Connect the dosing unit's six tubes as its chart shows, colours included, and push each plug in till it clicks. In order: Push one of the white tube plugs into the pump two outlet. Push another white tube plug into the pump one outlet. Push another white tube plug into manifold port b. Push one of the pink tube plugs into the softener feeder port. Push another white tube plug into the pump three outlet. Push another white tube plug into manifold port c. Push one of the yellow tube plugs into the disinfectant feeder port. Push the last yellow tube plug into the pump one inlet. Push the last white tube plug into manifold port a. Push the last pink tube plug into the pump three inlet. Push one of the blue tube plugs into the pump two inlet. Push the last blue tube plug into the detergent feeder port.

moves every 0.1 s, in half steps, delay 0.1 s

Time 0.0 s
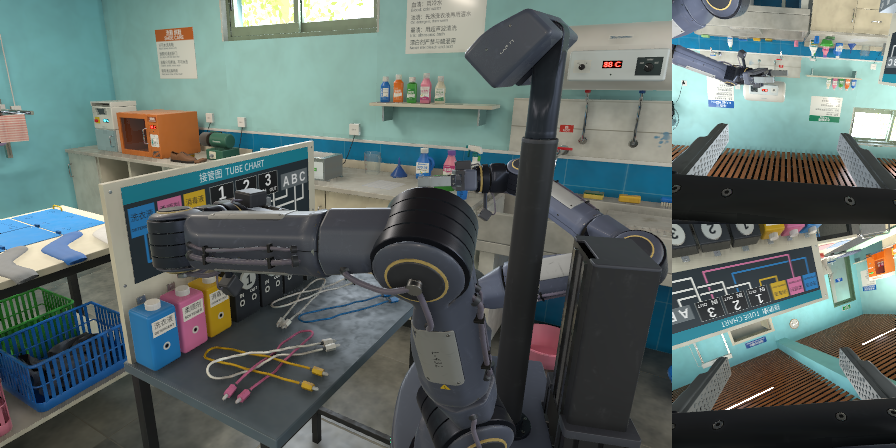C518 R547562531402507516483482403110e638583456 L481552438556507582417497556110e519539359

hold
B501497497
B505487489
B510475478
B515462468
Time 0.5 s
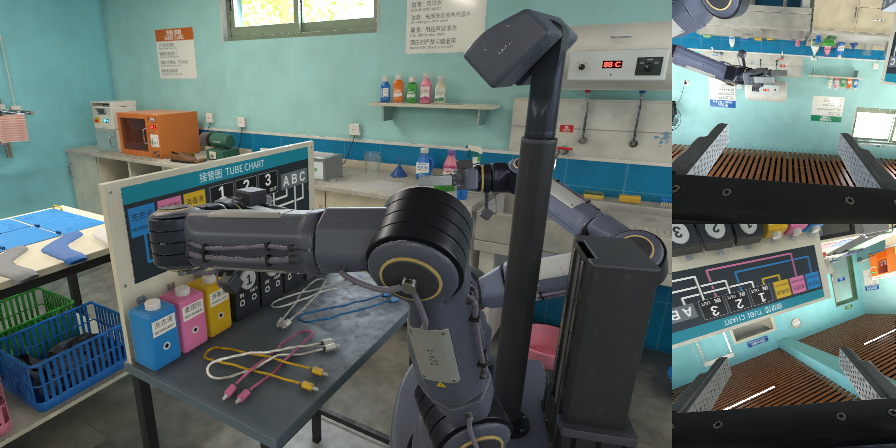C518 R548561533402507518481482403110e638583457 L480552442558507581419497558110e518539362

B519452459
B521445453
B522440449
B523437447
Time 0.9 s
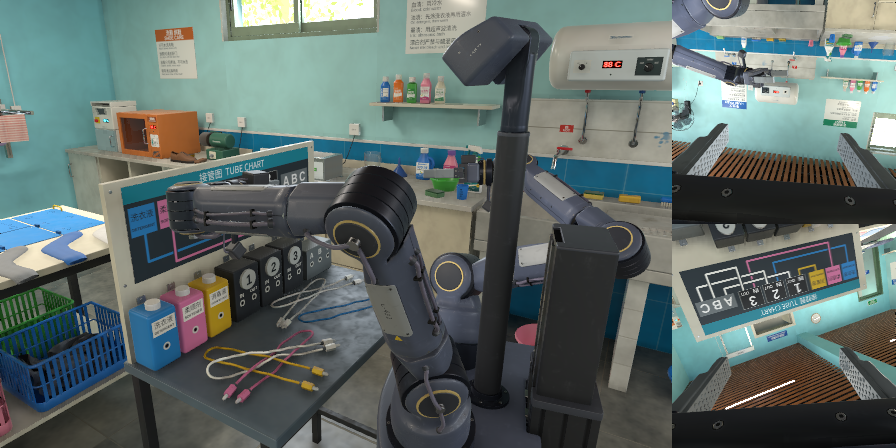C518 R558562557405507530470482406110e637583469 L480552475567507574426497568110e508539387

B522441450
B521444452
B517452459
B514463468
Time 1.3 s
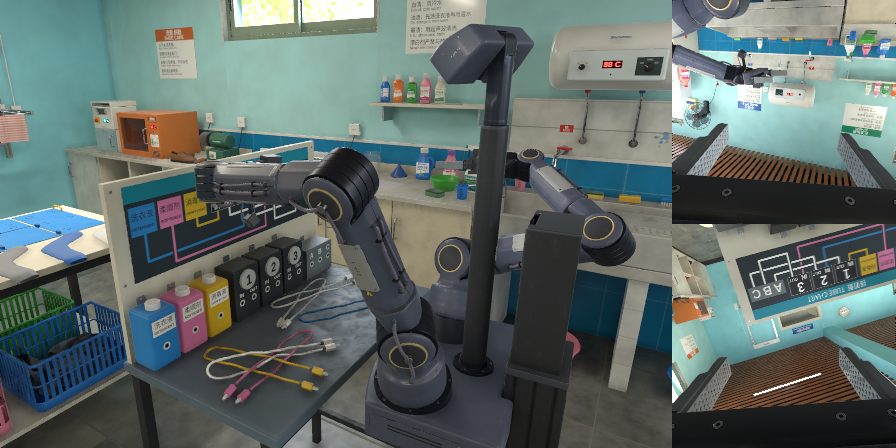C518 R573562584410507543457482412110e639583485 L484552514577507563437498577110e499539423

B510474477
B505488489
hold
hold
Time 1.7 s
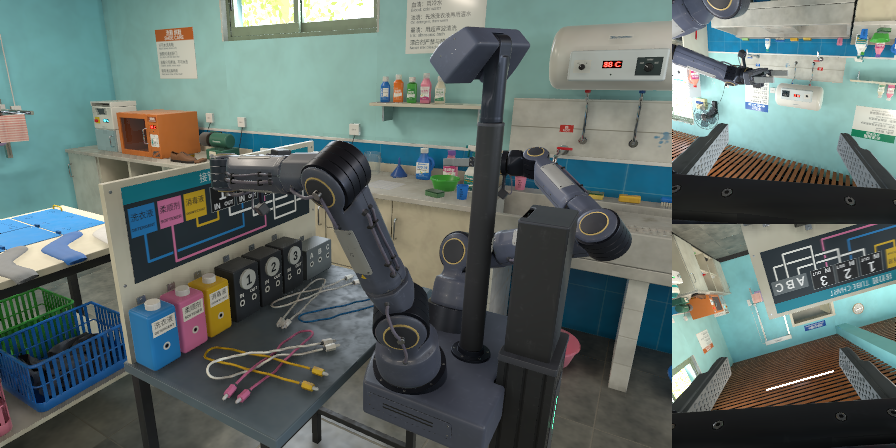C518 R580562593412507548452482414110e641583492 L487552528580507559441497581110e497539440

hold
hold
hold
hold
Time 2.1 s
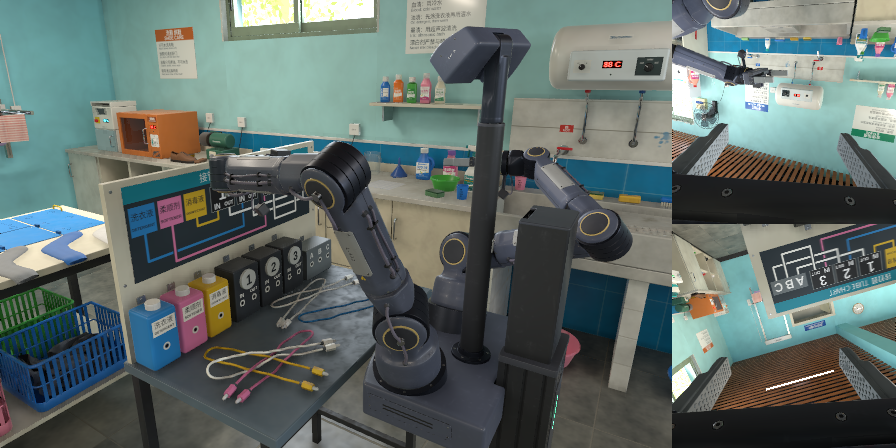C518 R580562593412507548452482414110e641583492 L487552528580507559441497581110e497539440

hold
R496502505501500496500 L499504502498500499500
R489508511502498490460 L496514505494500500460
R472522528506494479460 L488536515480502501460
R453538544510488463460 L482562525466504500460
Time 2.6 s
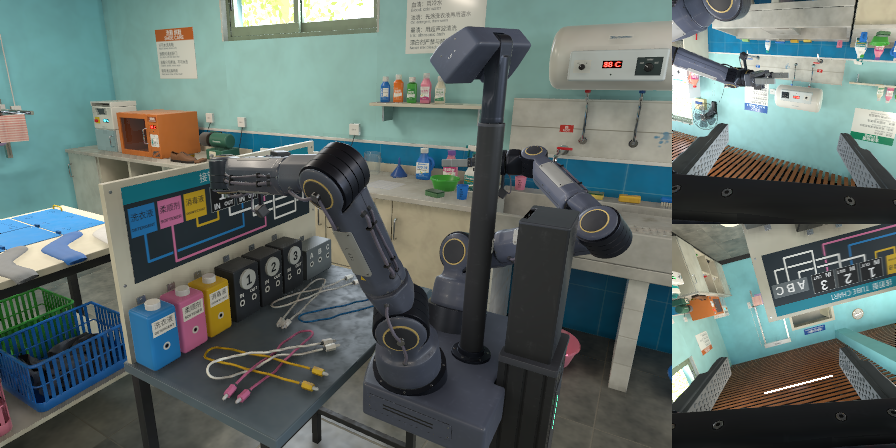C518 R579563594412511547452485414110e641582493 L487554528580509559441500581110e496539440

R432558559516480448500 L475592537452504501500
R421576566520472437500e512408618 L471618542440504505460
R417590564526462433500 L471636547432504510460
R424594556527458437500 L476640546430502514460
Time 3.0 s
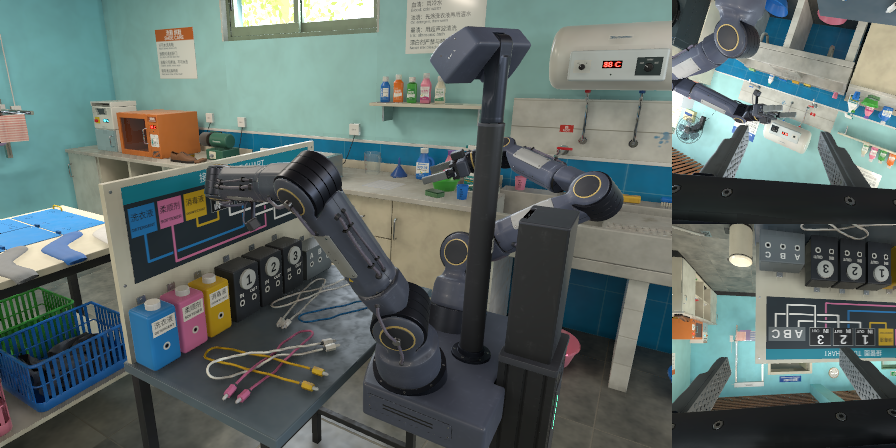C518 R564576606415539535467513406110e644567511 L481575536582530549444529577070e485544447

R432598547527454442500 L476646544430500520500
R438602538527448446500 L478646539430500524500
R448600529529444453460 L478642534434500532500
R453598522527442457460 L478640530434500537500
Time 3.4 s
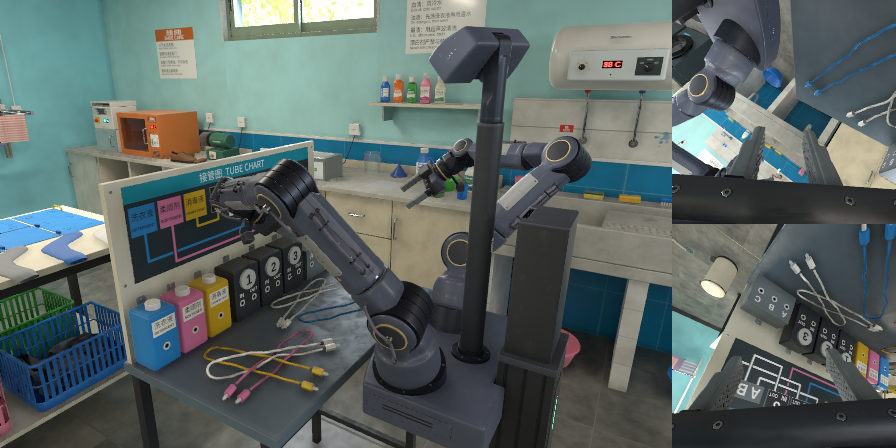C518 R550597616427566517511537408076e639551539 L476605545576560525438555556031e474550464

R459596516528438461460e434462603 L475638527436498544500
R463594513526436467500e423466592 L470630523439498551500
R470590510526434472500 L466618521445500558500
R476584508527434476500 L462606522450500562500
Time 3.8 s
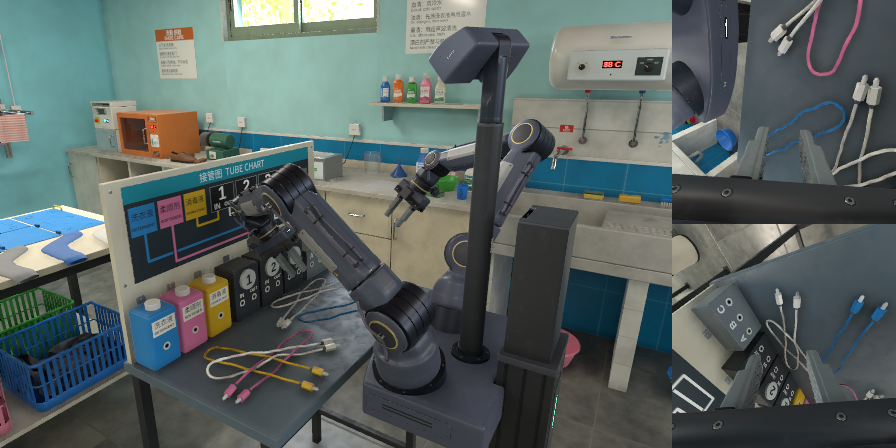C518 R541617619442582502559543432037e625542560 L470633550552585492420552531030e473556486

R481576505524434482500 L456590524457502567500
R483574504525432486500 L456574526462504569500
R486564508524434488500 L460548525472504560500e548530581
R488560508525432490500 L470532523480506550500
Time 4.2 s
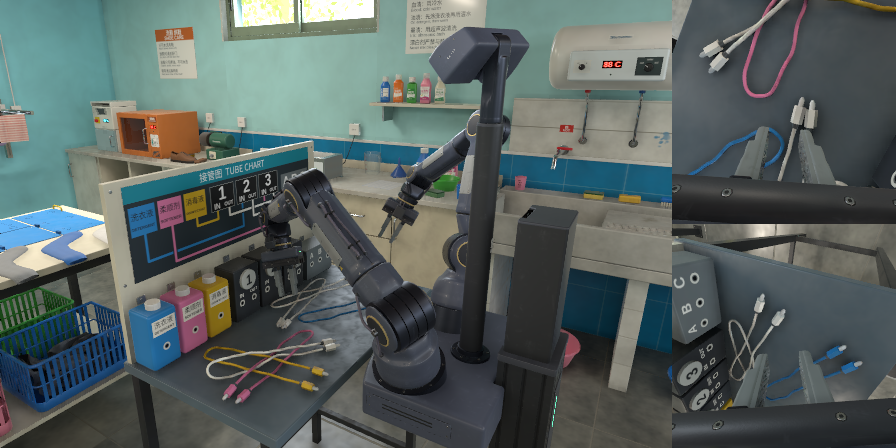C518 R537633621455589492587542476030e599535570 L462651556510593464404519521030e482563508

R491554507526432495500 L479516515491504533500
R495548509524432499500 L493506508497502518500
R495538513526434499500 L498500499
R495532518528434500500 L499500497
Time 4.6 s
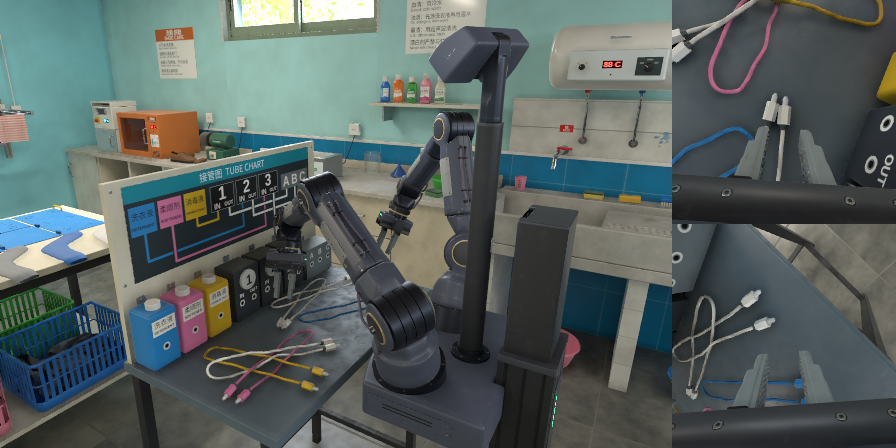C518 R535645624463592488587539532030e576537578 L458654559490590458402500522030e489567518

R500524522529436503500
R502516527531436503500
R505508532533438504500
R507498537533440502500
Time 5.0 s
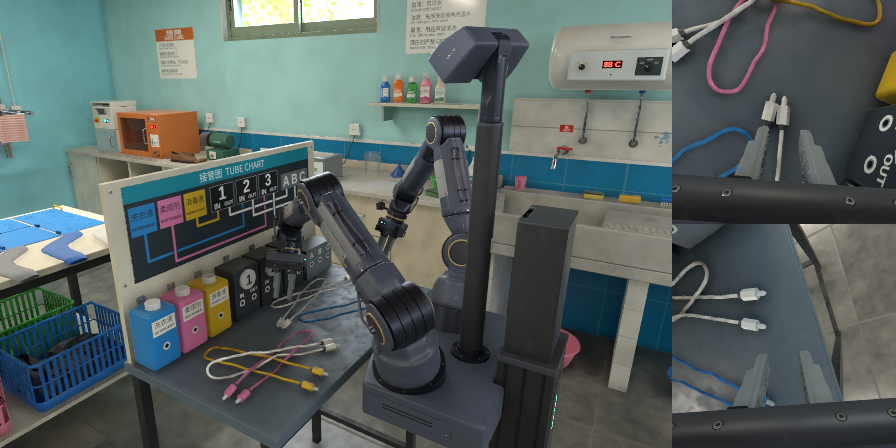C518 R535649629466594491565530570030e574539581 L458654559490590458402500522030e489567518

R511490539535442503500
R512482541535446503500
R513480537532454502500
R512480530526466499500
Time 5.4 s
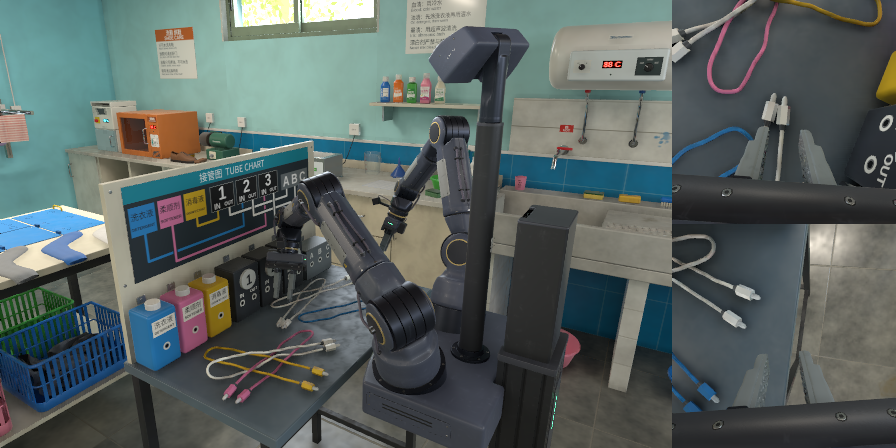C518 R537648638466594500531511594030e577539583 L458654559490590458402500522030e489567518

R507484520520478499500
R503490508511490500500
R501494503
hold
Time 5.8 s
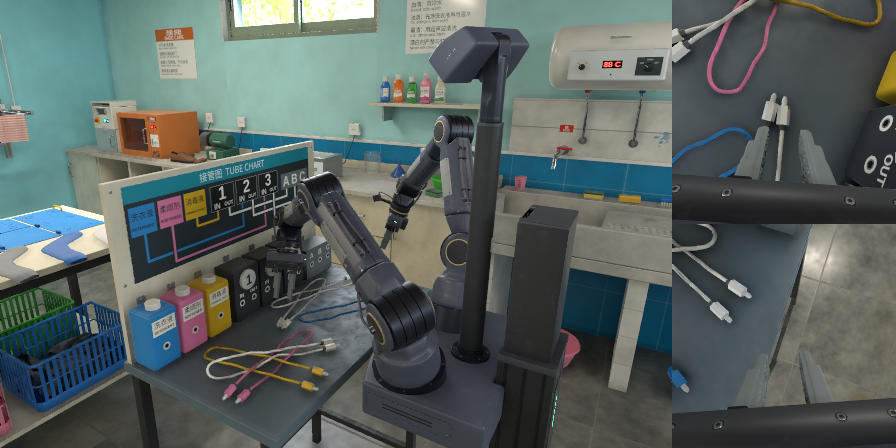C518 R538645642465594506518500598030e580539582 L458654559490590458402500522030e488567518

R501498498500500500500
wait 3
R502496494 L501498496
L502498494
hold
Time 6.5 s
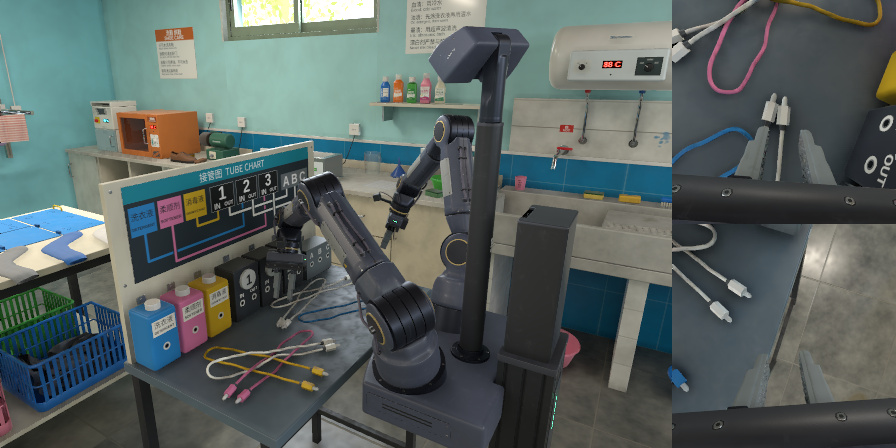C518 R538645642465594506518500598030e580539582 L458654559490590458402500522030e488567518

hold
hold
L500504500498502499485
L501512503
L502532505497500501500
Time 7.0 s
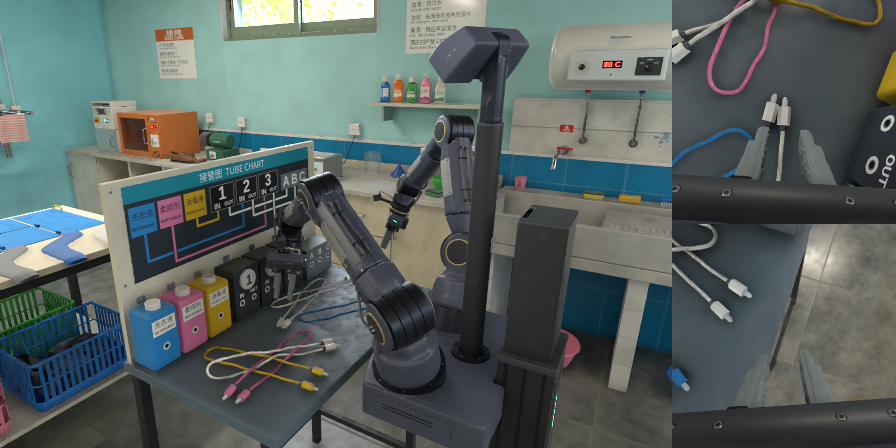C518 R538645641465594506518500598030e580538582 L458655559490590457403500523030e489567518

L502550505
L503562503
L500558500
L501542498500502500500
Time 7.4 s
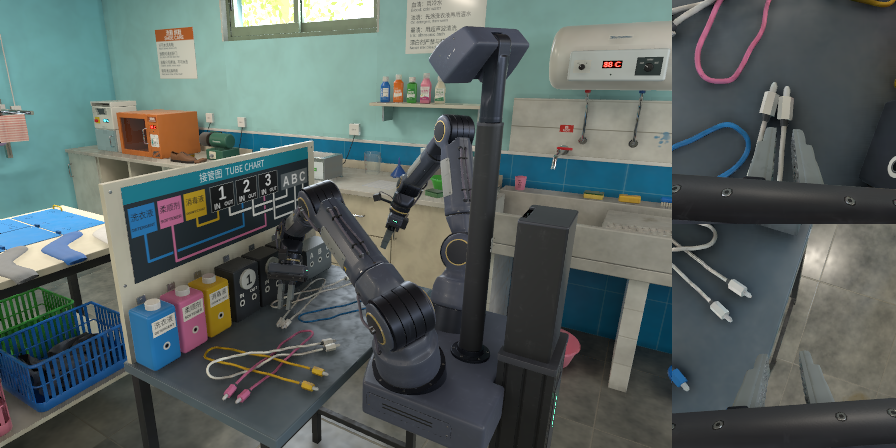C518 R538645642465594506518500598030e580538582 L458665561490589456403500522015e488572522

L501524498500502500521
L501508498
hold
hold
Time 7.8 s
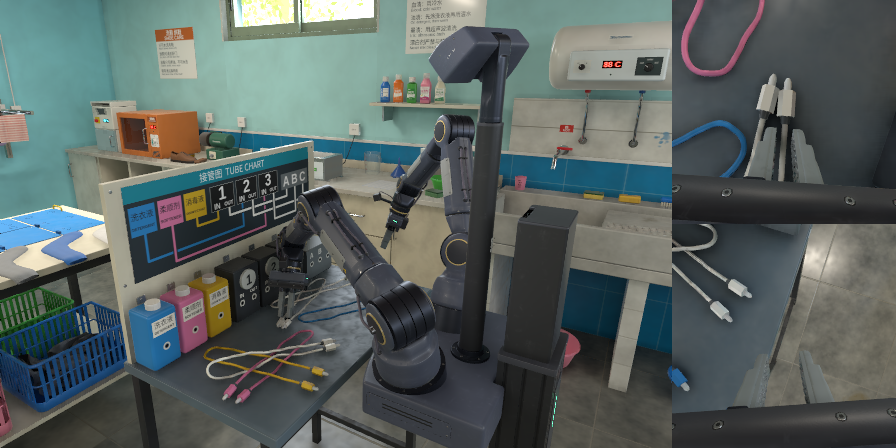C518 R538645642465594506518500598030e580538582 L458670561490589456403500523017e488576524

hold
hold
hold
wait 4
L499496491
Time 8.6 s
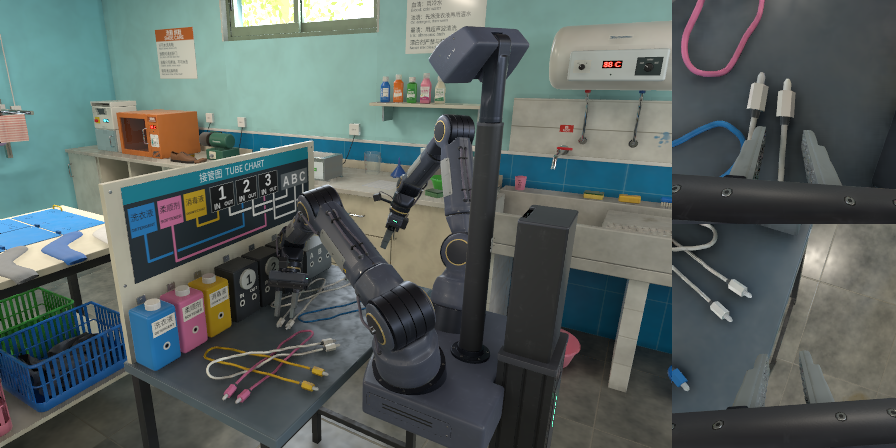C518 R538645642465594506518500598030e580538582 L458670561490589456403500523036e488576524

L498494484
L493494469
L493498458
L493502463
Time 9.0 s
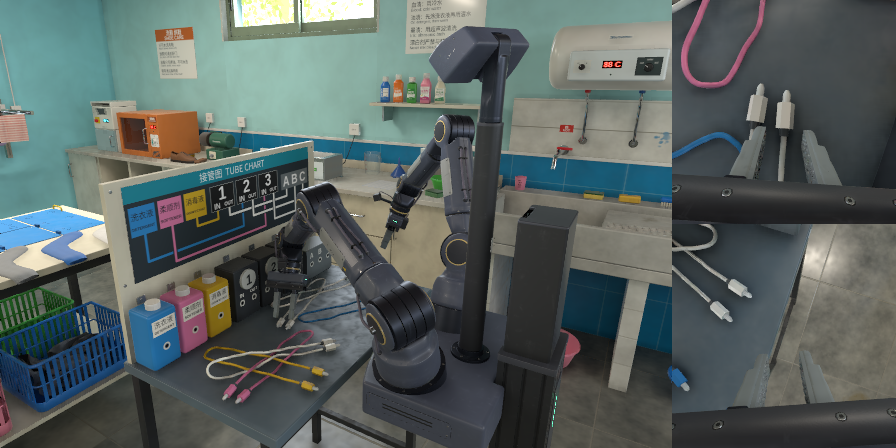C518 R538645642465594506518500598030e580538582 L457669557490589456403500523036e487573522

L495506474
hold
hold
hold
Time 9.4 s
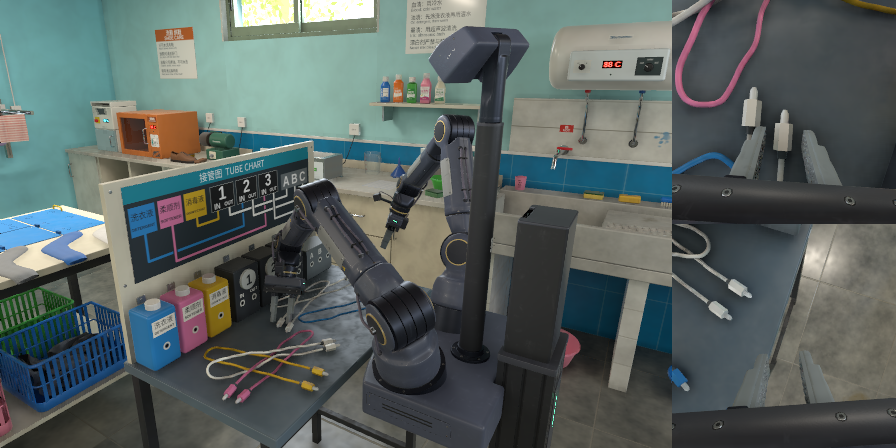C518 R538645642465594506518500598030e580538582 L456670553490589456403500523036e486571519

L501500496500500500464
hold
hold
L501498498
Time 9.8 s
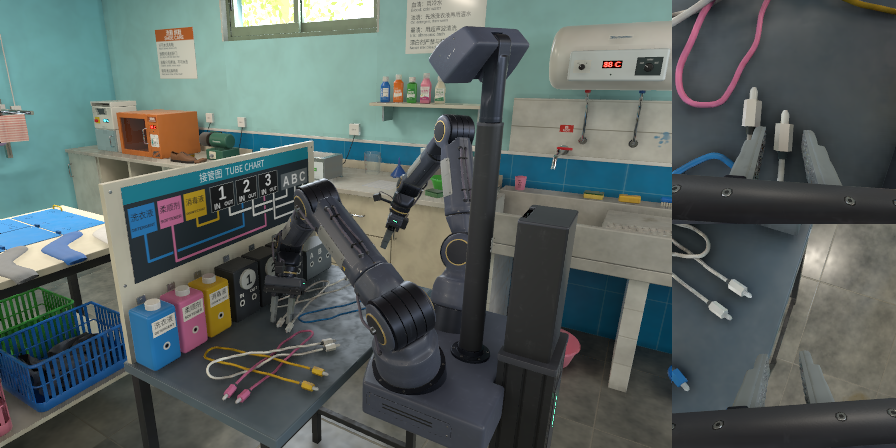C518 R538645642465594506518500598030e580538582 L456670552490589456403500523029e486571519

hold
hold
hold
L501492498
L501482496
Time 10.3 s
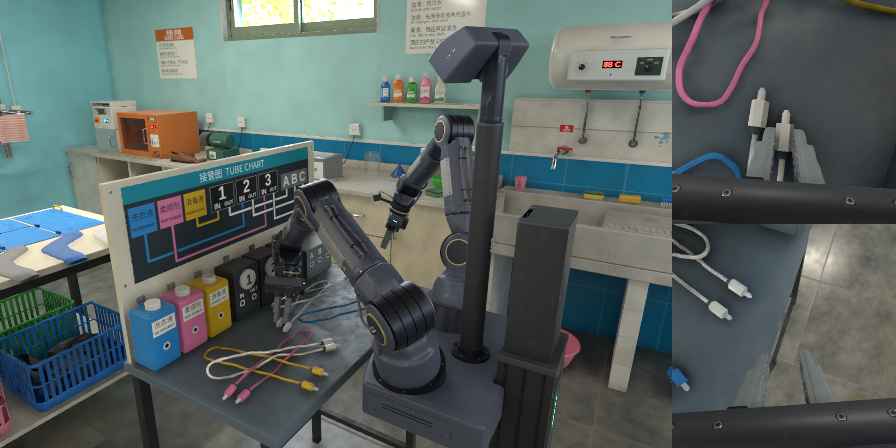C518 R538645642465594506518500598030e580538582 L456670552490589456403500523017e486571519

L506456496e501478481
L509426493
L510412495500508500500
L513416501500520500500
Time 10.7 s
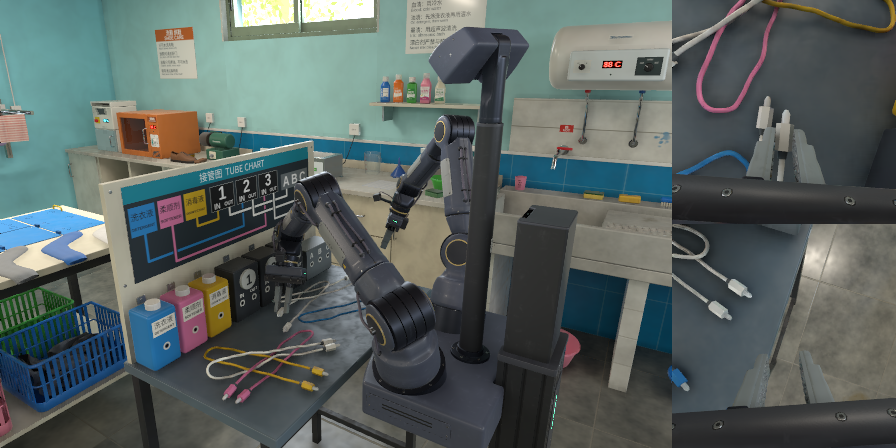C518 R538645641466594506518500598030e580539582 L458659552489589456403500524017e487566516

L513440510500538500500
L514466520500554500500
L513490527500564500500
L512496530500566500500
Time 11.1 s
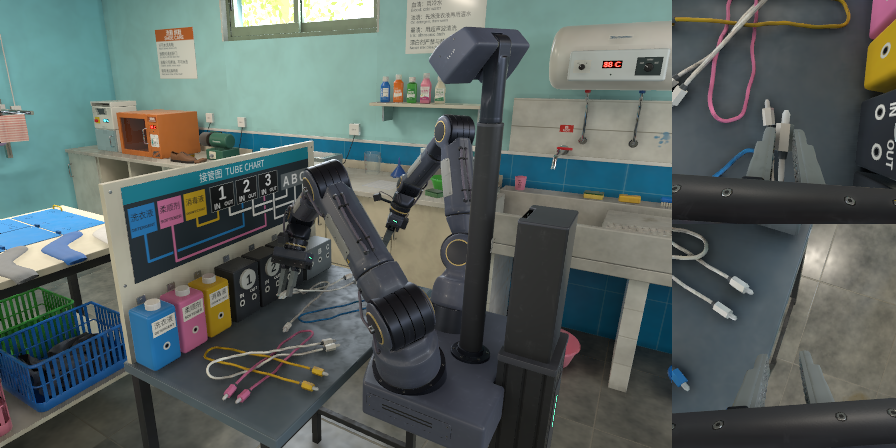C518 R538645642465594506518500598030e580539582 L460649555477589461414500552017e492558512

L508498533502568501500
L507498537502568501500e502490490
L504498540500568500500
L502500544500568500500
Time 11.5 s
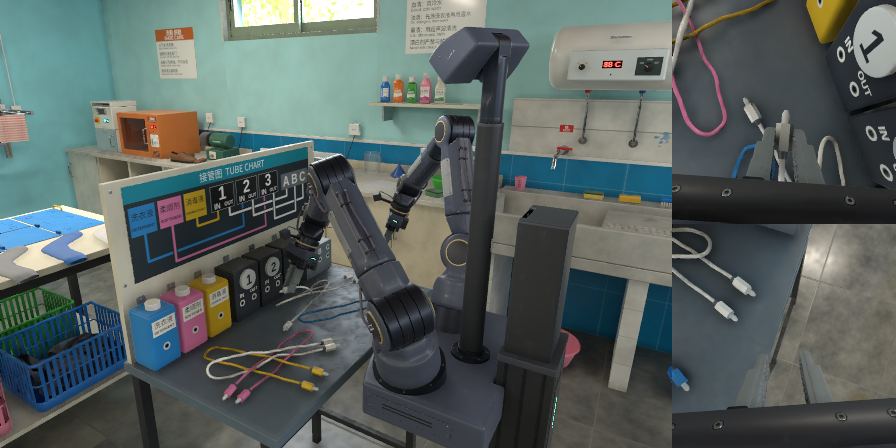C518 R538645642465594506518500598030e580539582 L462649563461589477449500586017e495555510

L500500545502566501500
L499498547503568499500
L496498548501568498500
L496498550500568500500
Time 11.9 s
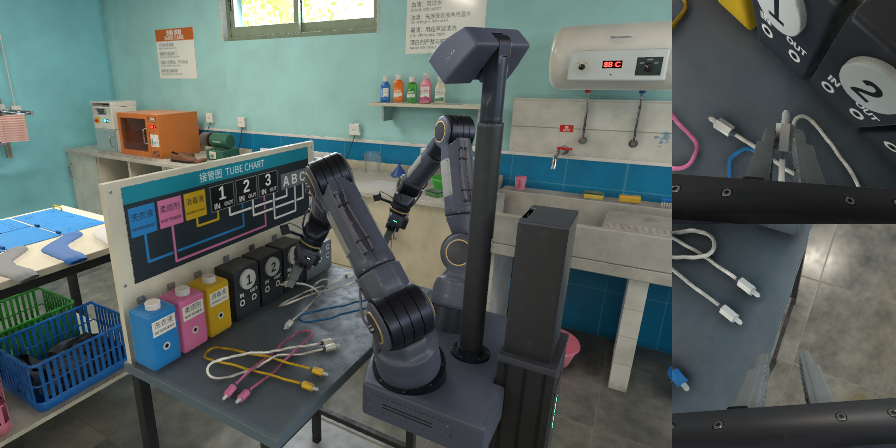C518 R538645642465594506518500598030e580539582 L462649573455589498495500600017e494554508

L496504550500566500500
L495510547502566501500
L495526541503556499500
L495540528501540498500
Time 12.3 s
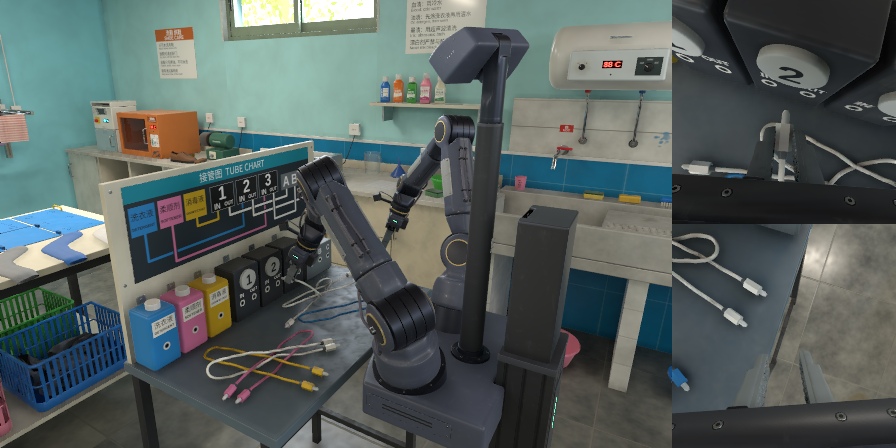C518 R538645642465594506518500598030e580539582 L460650583459589518541500591017e489556506

L497540518500524500500e474528511
L497526507
L500512500
hold
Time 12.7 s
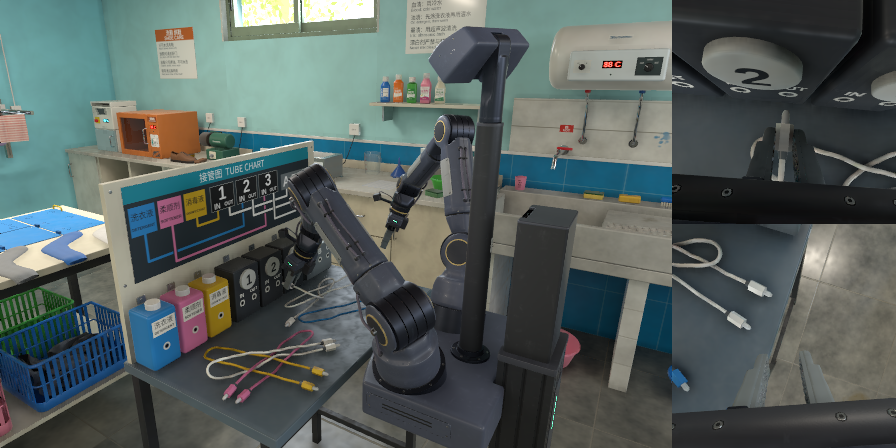C518 R538645642465594506518500598030e580538582 L459657587462589524554500584017e484560508

hold
hold
hold
L498500499502502501500
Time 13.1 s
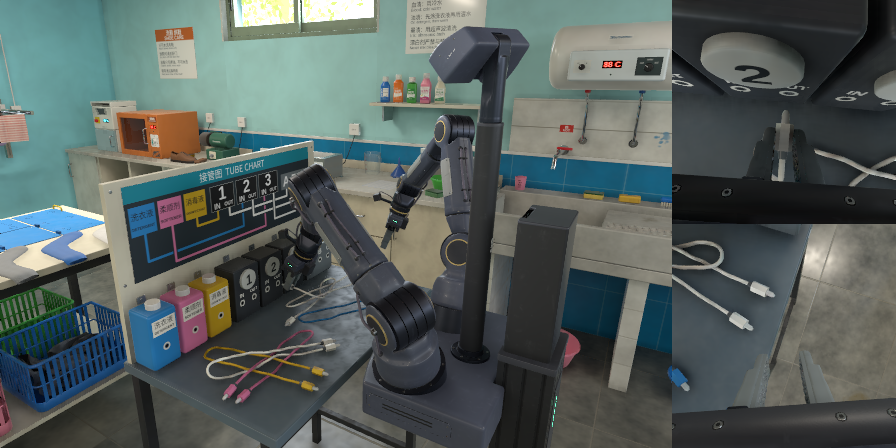C518 R538645642465594506518500598030e580539582 L460658587462589524554500584017e484560508

L495500502
L486502508503502503500
L480500512
L475500516501500503500
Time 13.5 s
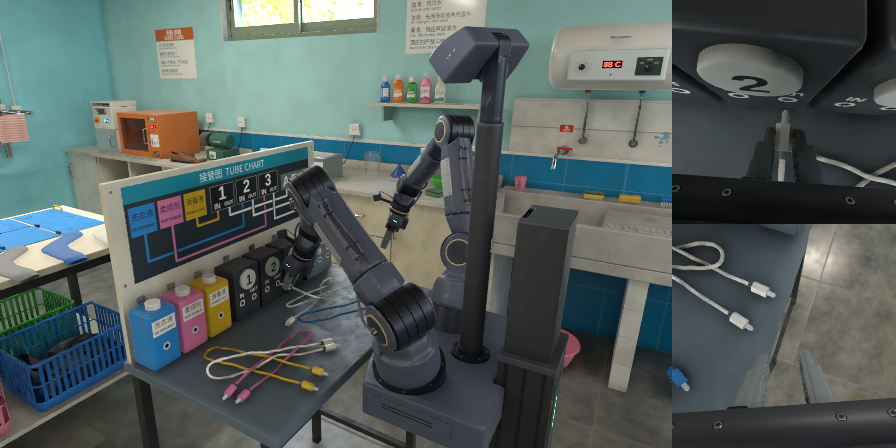C518 R538645642465594506518500598030e580539582 L458658588461588526555500584017e484561509

L471498519
L472500517
L472500517
L473500515
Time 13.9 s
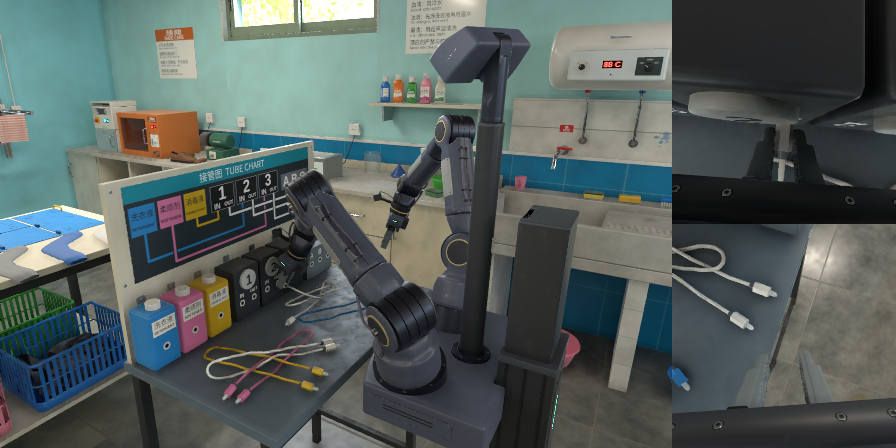C518 R539645641465594506518500598030e580539582 L453658591461589525555500584017e482564510

L479500511
hold
hold
L484500509
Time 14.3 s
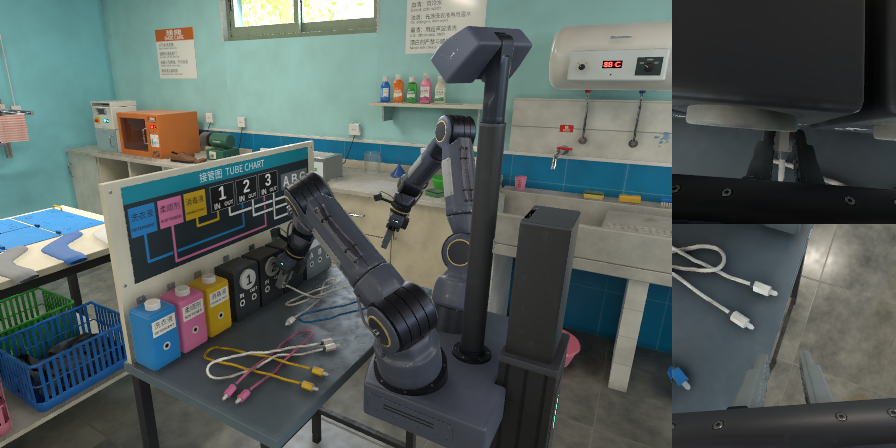C518 R539645641465594506518500598030e580539582 L453658592462589524555501584017e481566511

L490500505
L497500501
L501500496
hold
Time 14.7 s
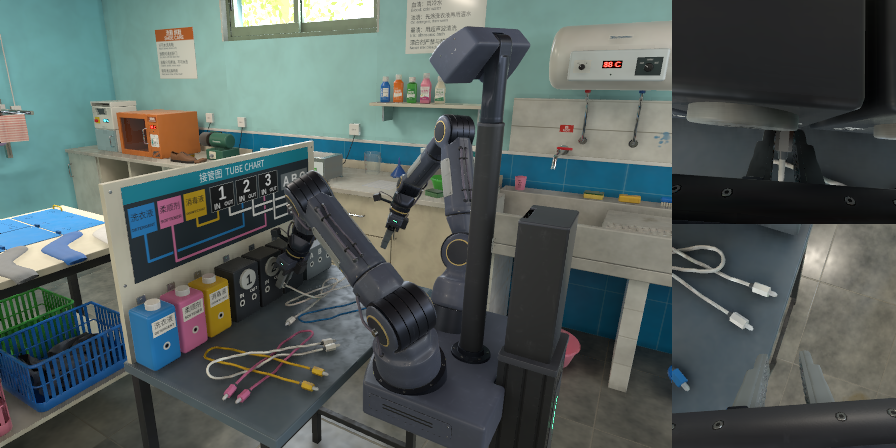C518 R538645642465594506518500598030e580539582 L453658592461589525555500584017e482565511

L501498496
hold
hold
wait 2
L503498497
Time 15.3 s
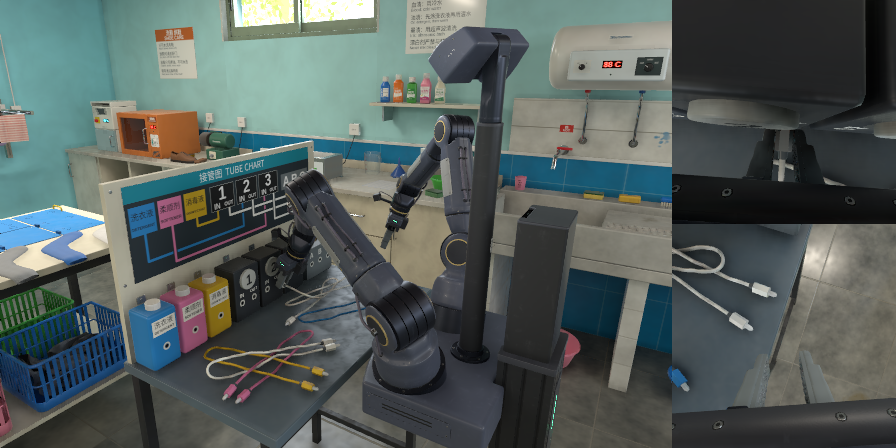C518 R538645642465594506518500598030e580539582 L453658592461588526555500584017e482564510

L504498495
hold
hold
L504498495500500500510
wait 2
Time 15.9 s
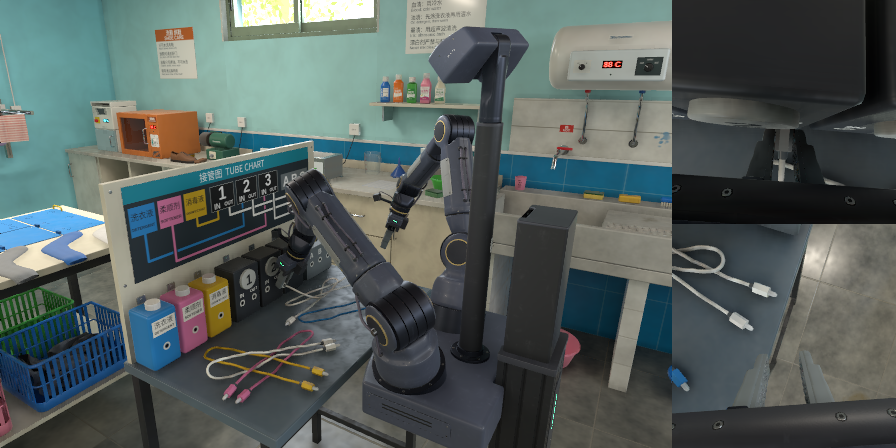C518 R538645642465594506518500598030e580538582 L453658591460588526555500584017e482564510

hold
L501492496
L504484495
L513468490
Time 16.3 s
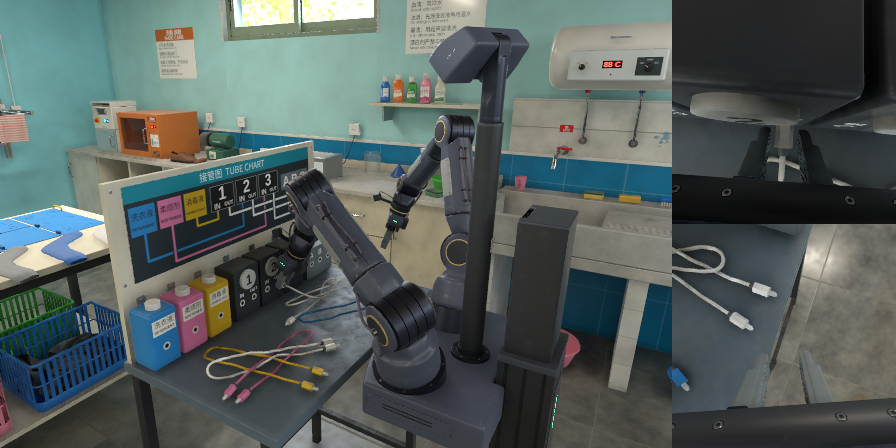C518 R538645642465594506518500598030e580539582 L454658591460588526555500584027e483563510

L521448485500502500500
L527446474500510500503
L525464464500524500500
L522482449500540500500
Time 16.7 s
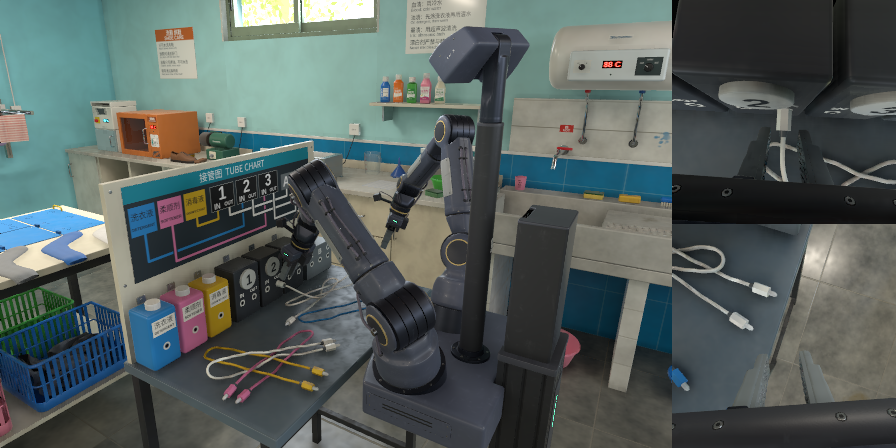C518 R538645642465594506518500598030e580539582 L458649588462588528559500581027e485558505

L525492437499556497500e462478415
L529498425499568497500e453486400
L530500422498572499500e451496395
L534500419498574499500
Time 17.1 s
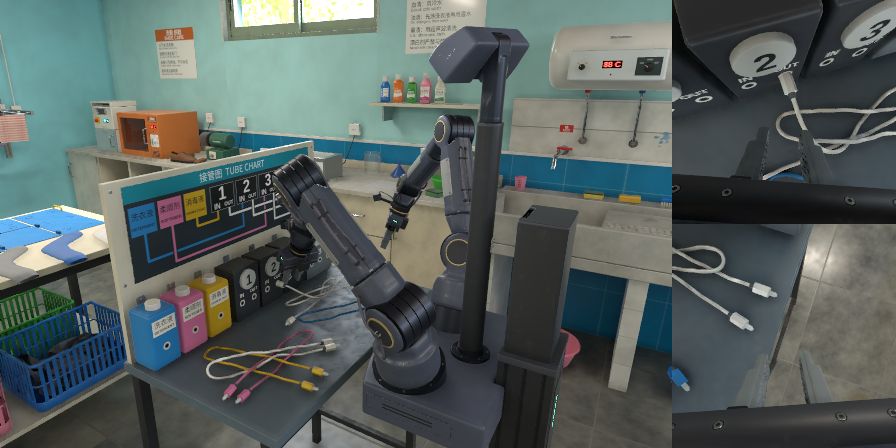C518 R538645641465594506518500598030e580538582 L463647575476588540586500551030e479552488

L534498417498576499500
L534500417499576497500
L533500416499574497500
L533500416498574499500
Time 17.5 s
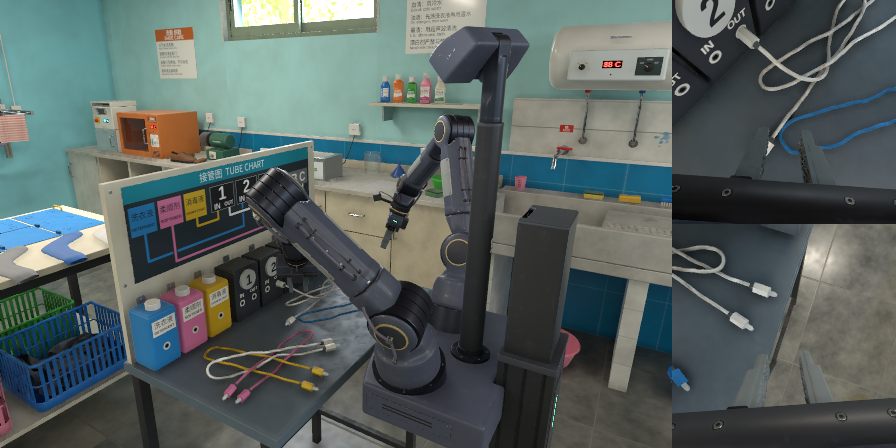C518 R538645641465594506518500598030e580539582 L470647558500589546600500500030e469555466

L534500412498576499500e462554406
L536500413498576499500e466558416
R501498498 L533500410498576499500
L532502412498574499500
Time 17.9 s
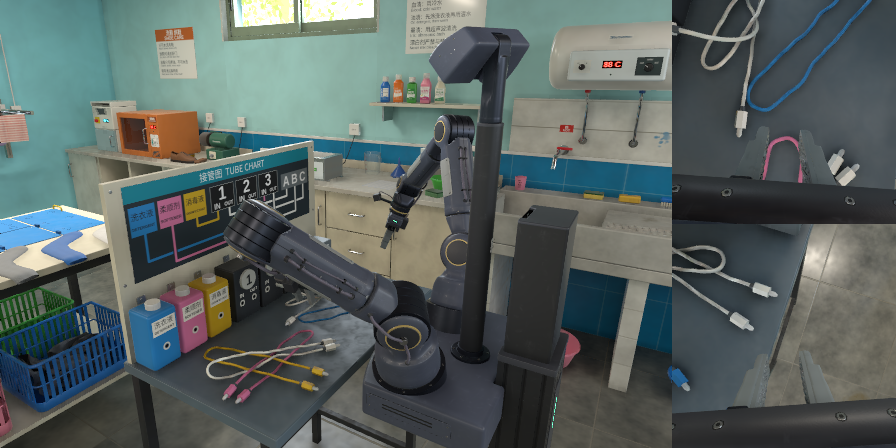C518 R538645641465594506518500598030e580539582 L477647540522590539586501449030e463564447

L531504414498572499500
L526514427498562499500
L521526441498548499500
L512532464498530499500
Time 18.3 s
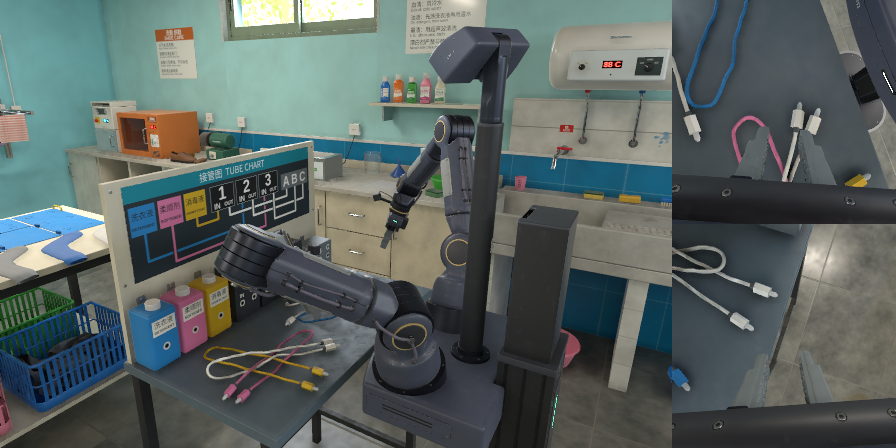C518 R538645641465594506518500598030e580539582 L483649524537590524553500415030e460572436

L507524483
L503514493500504500500
hold
hold
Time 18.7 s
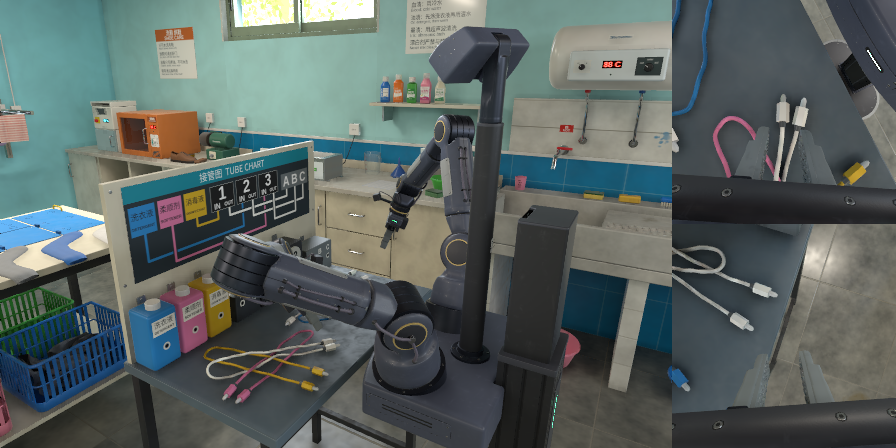C518 R538645641466594506518500598030e580539582 L484654521539590520545500411030e458576435

hold
hold
L502500501
L501500503
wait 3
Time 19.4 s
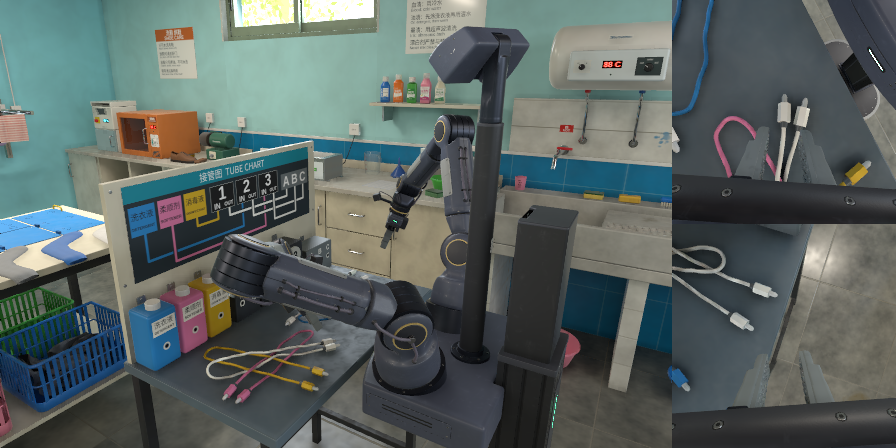C518 R538645641466594506518500598030e580539582 L483654521539590520545500411030e458576436

L506500502500500500495
L515500506500498500500
L533504515500496500500
L547512523499494502500
L553532525499494502500e484506545
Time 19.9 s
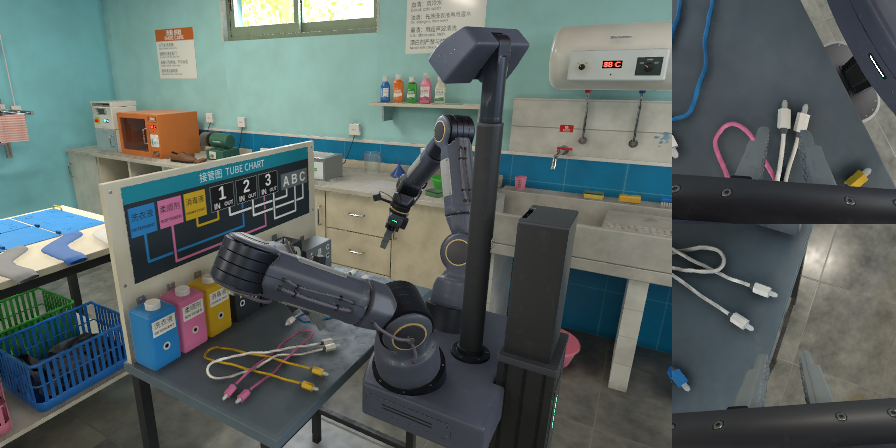C518 R538645641466594506518500598030e580539582 L486654523539590520546500411030e458575437

L547550523499494502500
L535560516
L525558512
L515542506
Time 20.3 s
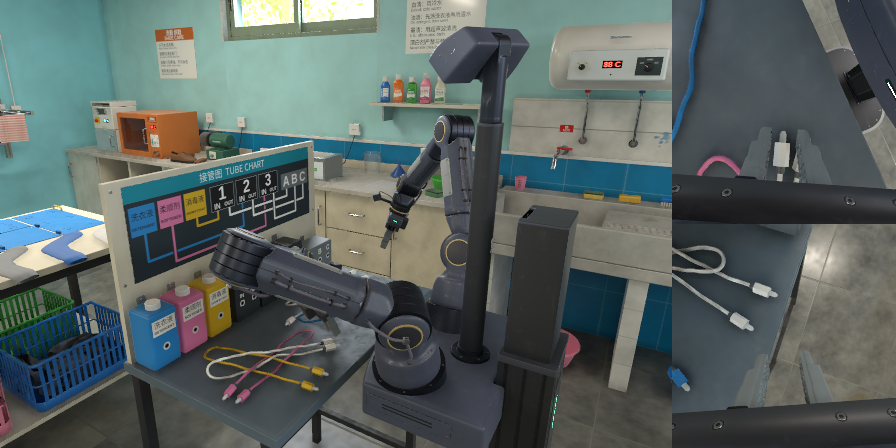C518 R538645641466594506518500598030e580539582 L496664528537591521550500413025e454577448

L506524502
L493508495
L483500489
L472500483
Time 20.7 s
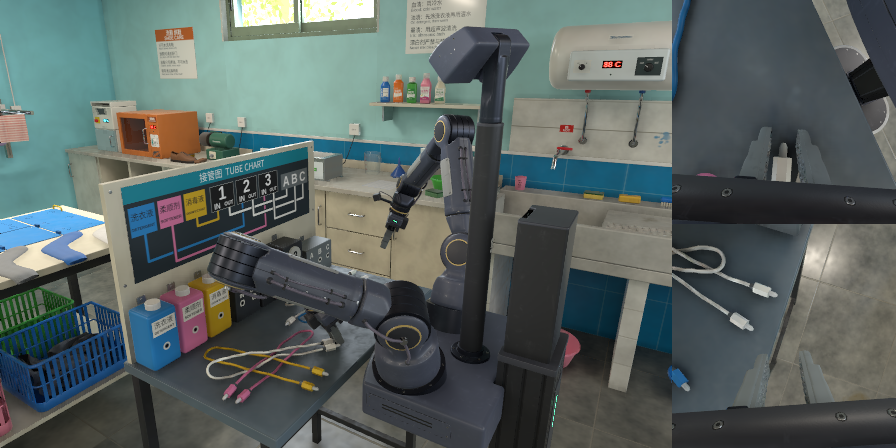C518 R538645641465594506518500598030e580539582 L497670529537590521550500413025e452580451

L467500479
L469500481
L476500484
L488500491
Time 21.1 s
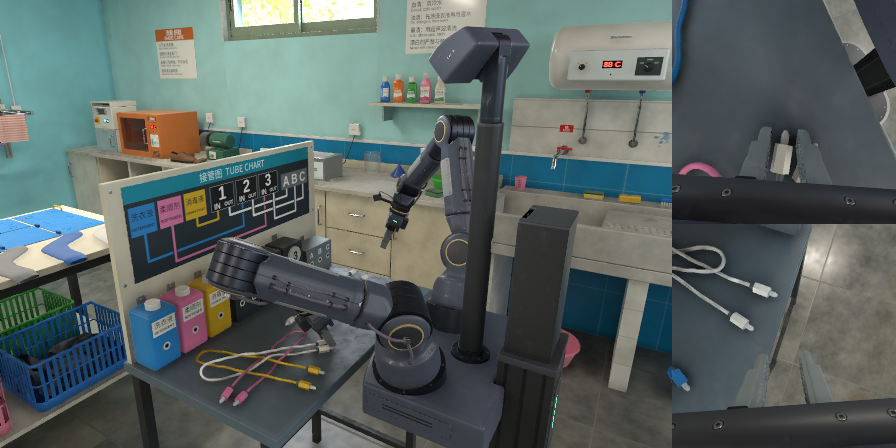C518 R538645641465594506518500598030e580539582 L491670525537590521550500413025e453581445

hold
L499500497
hold
hold
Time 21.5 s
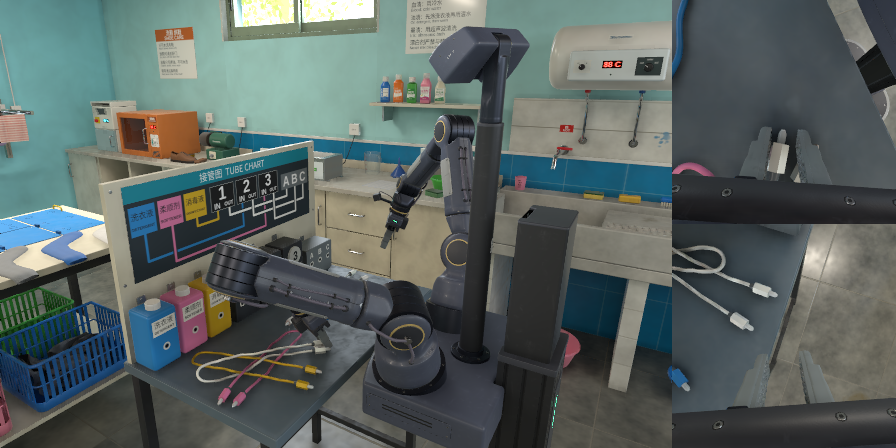C518 R538645641466594506518500598030e580539582 L490670524537590521550500413025e453581444

hold
L497500497
L491500495
L483500489
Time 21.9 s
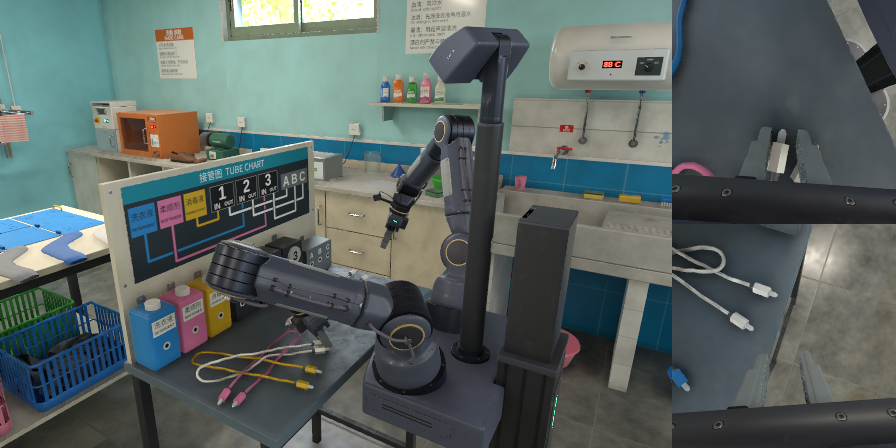C518 R538645641465594506518500598030e580539582 L489670524537590521550500413025e453581444

L478500485
L480500486
L487500490
L493500495
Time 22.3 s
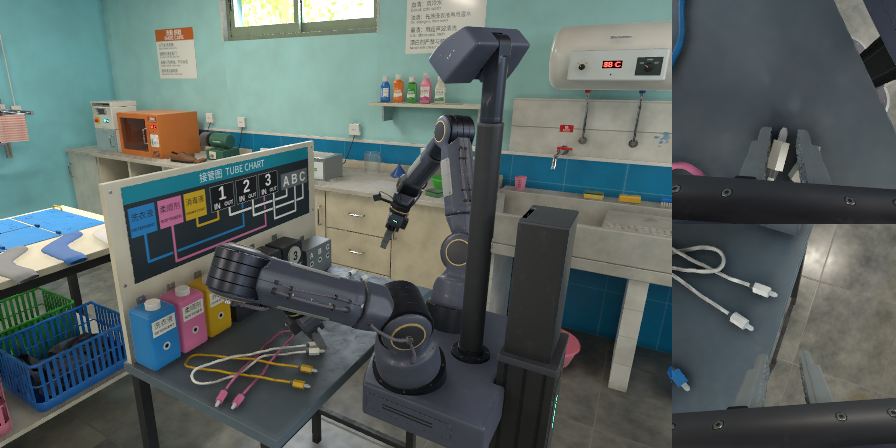C518 R538645641465594506518500598030e580539582 L485670522537591521550500413025e454582440

hold
hold
hold
L501500498
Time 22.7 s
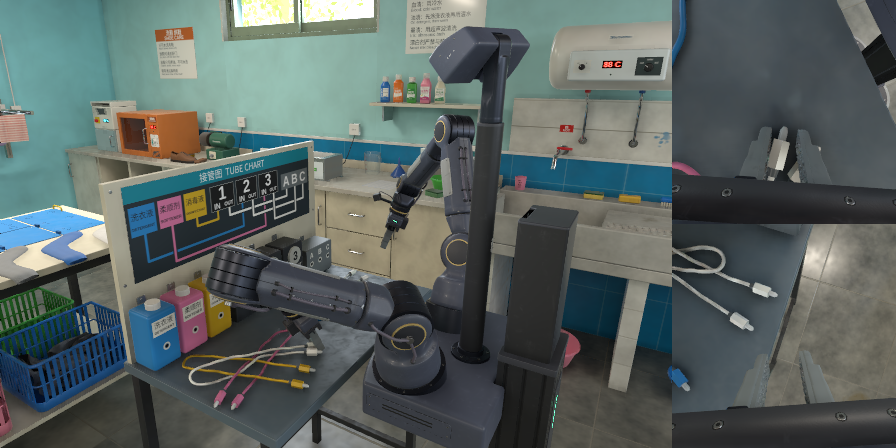C518 R538645641465594506518500598030e580539582 L485670522537590521550500413025e454582440

hold
L497500497
L492500493
L485500490e499510485
L482500486
